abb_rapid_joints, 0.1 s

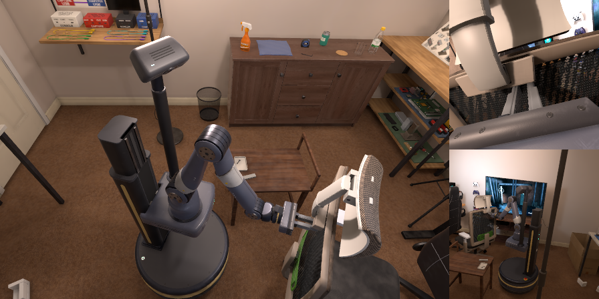R joints 6 28 115 -4 -58 2, 603 -48 954, 100 -6 8, -6 -100 0, 15. Torso joints 335. Base. Camera 369 -525 1783, -16 65 -74, 96 27 4
MoveAbsJ [6.3,28.3,115.0,-3.5,-57.8,2.2], vmax, fine, tool0;
g_MoveTo 15.0;
Set_torso [334.5];
Set_base [0.0,0.0,0.0];

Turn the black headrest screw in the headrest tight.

MoveAbsJ [2.9,28.6,111.9,6.1,-53.6,-3.8], vmax, fine, tool0;
g_MoveTo 14.9;
Set_base [0.0,0.1,0.0];
